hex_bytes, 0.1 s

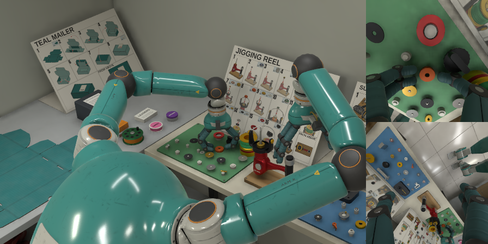R 246 899 1307, 0 100 1, -97 0 -24, 126, tips 0 -75 146, 12 74 147, -12 74 147. L 34 1150 1708, 0 100 -1, 100 0 -2, 36, tips 0 27 129, 12 -26 130, -12 -26 130. Base. Camera 1153, -4 52 85, 100 8 0

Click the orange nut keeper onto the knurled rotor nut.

800800800800800800000800800800800800800800800800803801806800800800B65800800800800800800800800800800800800
